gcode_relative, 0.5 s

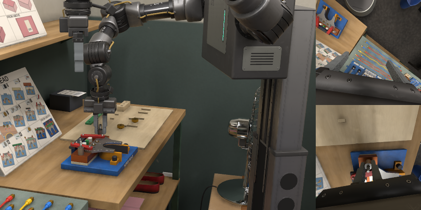R 495 -181 78, 0 0 -100, -97 24 0, 18. L 572 272 421, 0 0 -100, 0 100 0, 110. Base. Camera 580 1498 665, -17 -95 -28, -99 16 3

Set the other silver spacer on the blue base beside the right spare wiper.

T1 G91 G1 X0.7 Y0.4 Z-1.7 A0.0 B0.0 C0.0 S29.6
